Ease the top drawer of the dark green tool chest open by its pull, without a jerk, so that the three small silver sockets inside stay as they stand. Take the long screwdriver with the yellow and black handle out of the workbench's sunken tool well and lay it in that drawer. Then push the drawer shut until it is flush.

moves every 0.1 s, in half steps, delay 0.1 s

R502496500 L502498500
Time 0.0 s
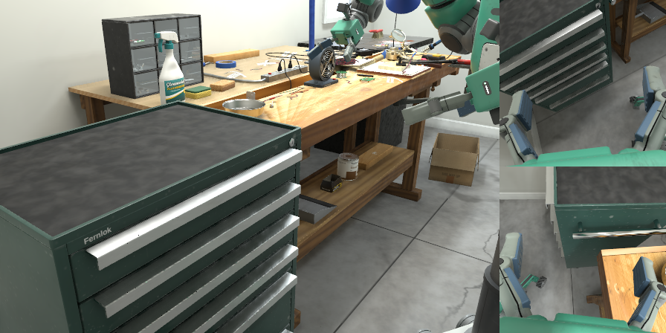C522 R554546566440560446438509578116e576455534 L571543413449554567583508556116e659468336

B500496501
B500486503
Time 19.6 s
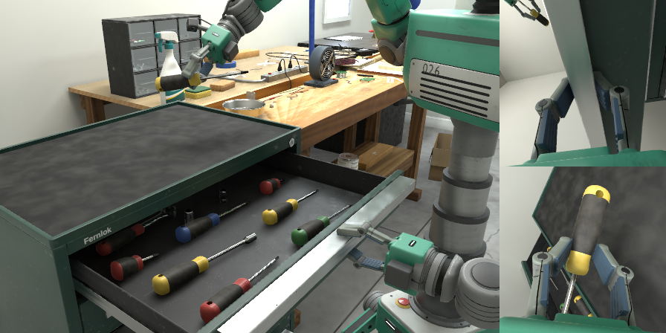C522 R469546497446560441508573567028e567467549 L540594406421498562498600502019e666581372

R593498428484472490500
R593500430486470492500
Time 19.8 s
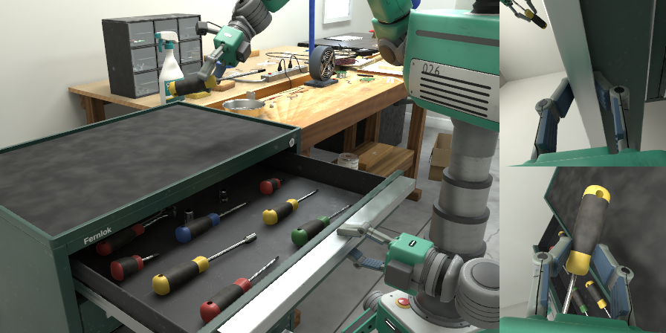C522 R476546491452559435506576564028e569465549 L540594406421498562498600502019e666581372

R593504430488470492500
R593508428490468494500
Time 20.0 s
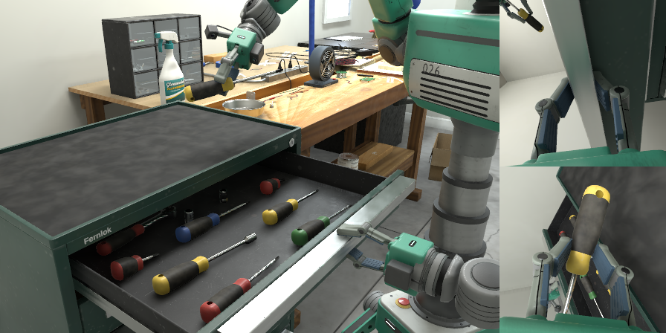C522 R488546481463556426501580560028e571464549 L540594406421498562498600502019e666581372

R591510428492466498500
R589516428494466502500e482512494
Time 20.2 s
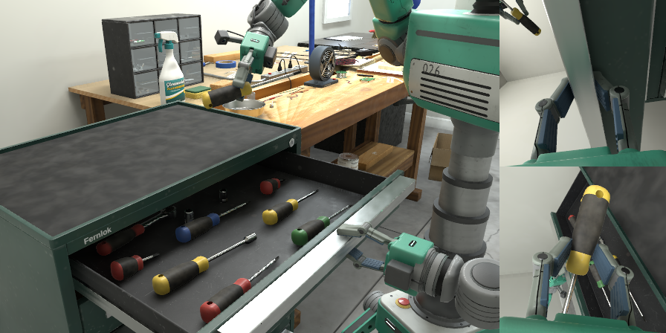C522 R497547473472554421496582557028e572464548 L540594406421497562498600502019e666581372

R585520428498466506500e472516499
R577520435500466508500e480520484
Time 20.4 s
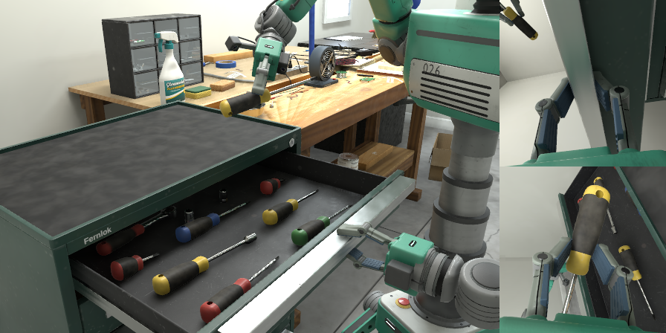C522 R506549465482553417488583555028e571465547 L540594406421497562498600502019e666581372

R561516449502472508500e490520476
R541512465502480506500e486516486
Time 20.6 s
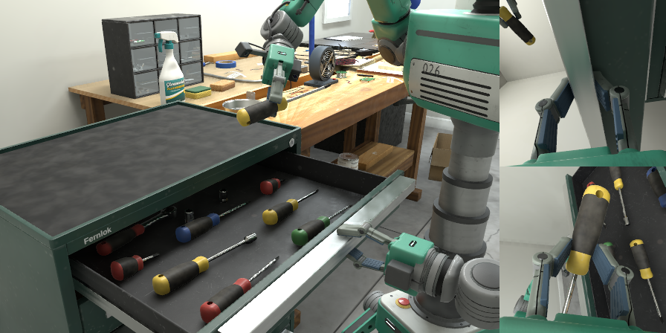C522 R514551459490553416479582554028e569466547 L540594406421497562498600502019e666581372

R520502486e486510496
Re490506500
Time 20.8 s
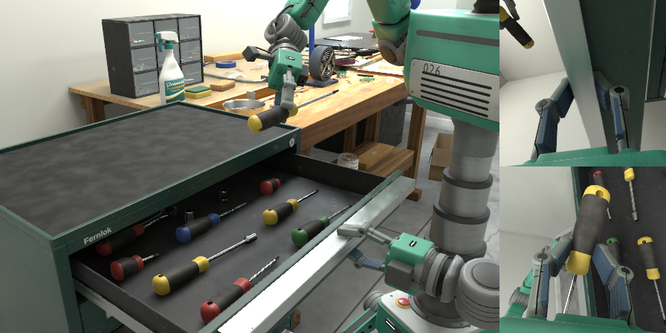C522 R517553455494553416474581553028e569468545 L540594406421497562498600502019e666581372

hold
hold
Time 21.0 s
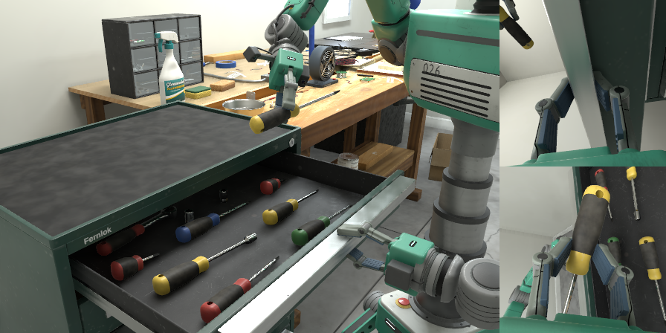C522 R517553455494553416474581553028e568468545 L540594406421497562498600502019e666581372

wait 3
R500498506
hold
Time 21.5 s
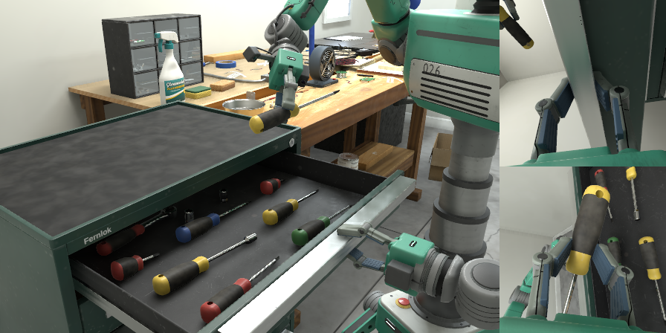C522 R517553455494553416474581553028e568468546 L540594406421497562498600502019e666581372

hold
hold
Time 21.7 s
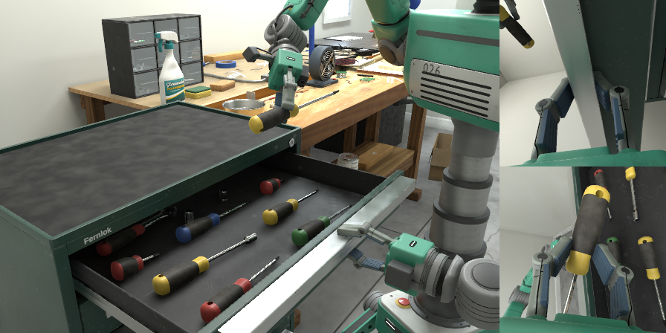C522 R517553456494553416474581553028e568468546 L540594406421497562498600502019e666581372

Re488506504
Re467508529
Re447512549
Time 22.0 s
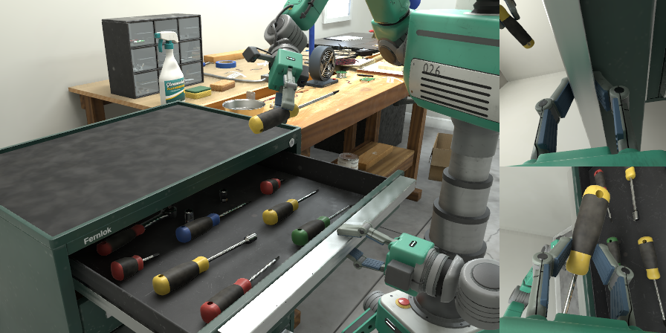C522 R517553455494553416474581553028e567468546 L540594406421497562498600502019e666581372

Re439518555
Re441522553
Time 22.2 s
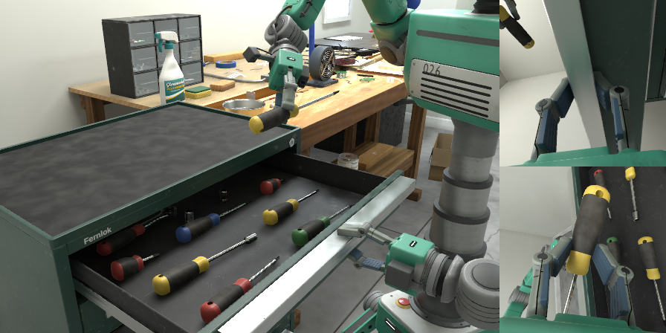C522 R517553455494553416474581553028e562469552 L540594406421497562498600502019e666581372

Re443528549
Re449530545
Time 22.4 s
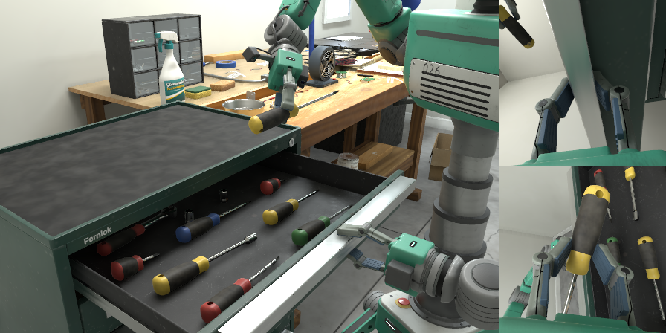C522 R517553456494553416474581553028e556470558 L540594406421497562498600502019e666581372

R502498504e455532537
R500508504502500504500e460532525
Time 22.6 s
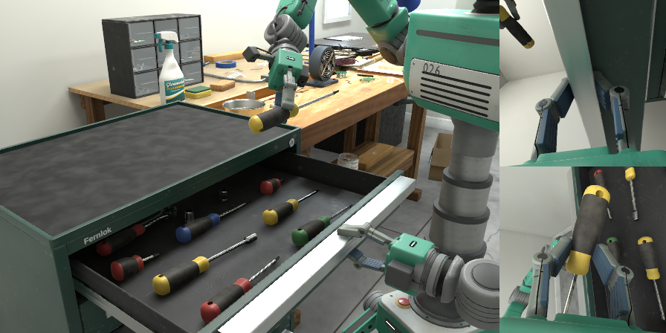C522 R517553456494554416474581553028e551473563 L540594406421497562498600502019e666581372

R498524500504502510500e454544521
R498544498508504518500e419592541
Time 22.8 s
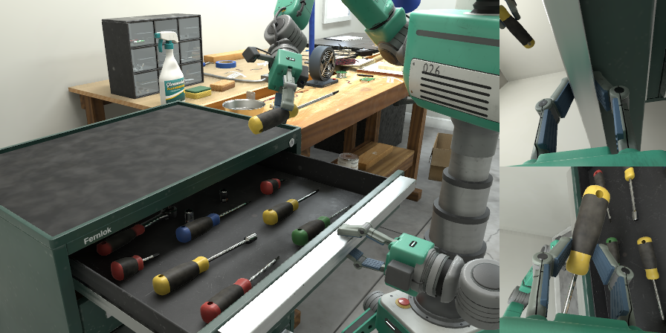C522 R517554456493554416473580554028e547476567 L540594406421497562498600502019e667581372

R494556500512506524500e403628548
R484558500514512526500e428614517
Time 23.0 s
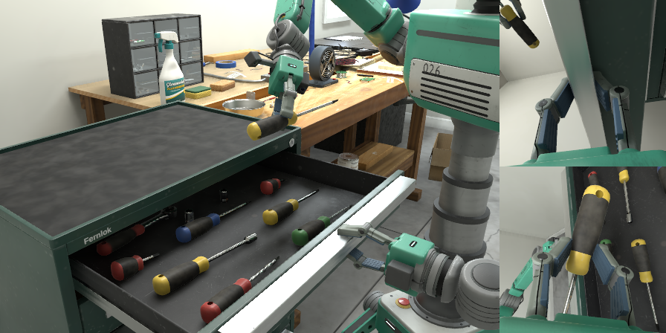C522 R517558455489556418469577557028e539484571 L540594406421497562498600502019e666581372

R488560488518518524500e469568467
R495556470524518522500e501526422
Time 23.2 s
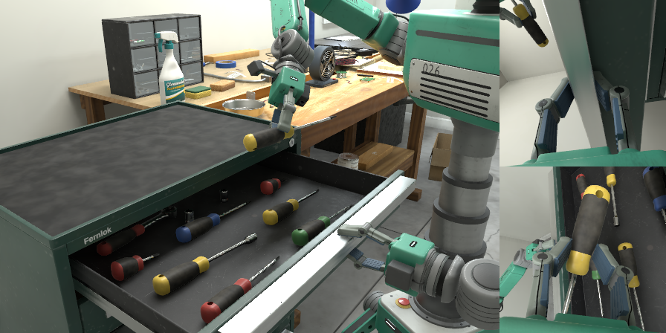C522 R514565455481559422465571562028e531497575 L540594406421497562498600502019e667581372

R499552450530510517500e528494387
R501544440532498517500e544486377
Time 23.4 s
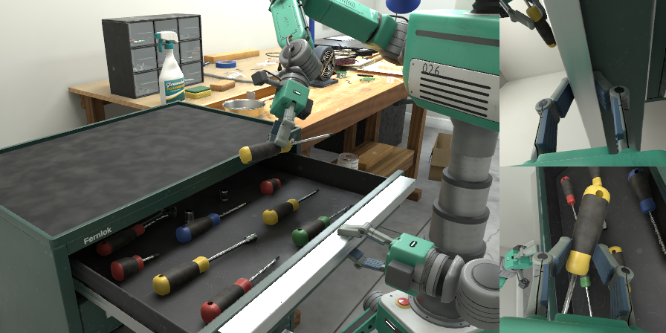C522 R514571452471563428464563569028e530500568 L540594406421497562498600502019e667581372

R501538442528486517500e534506399
R501534452522476520500e521526426
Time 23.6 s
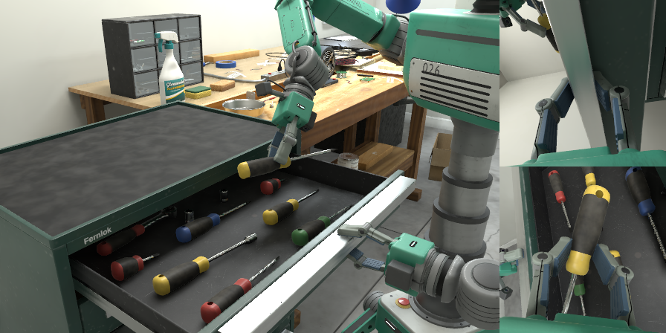C522 R513576446468570436461552576028e535498556 L540594406421497562498600502019e667581372

R497534460518470520500e511534444
R497532464516468520500e509536450
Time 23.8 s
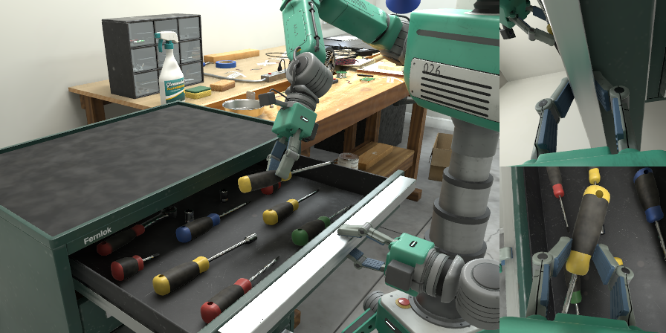C522 R513580440468573440452542577028e537500548 L540594406421497562498600502019e666581372

R497530466514470520500e507538456
R497530468512470522500e505544460
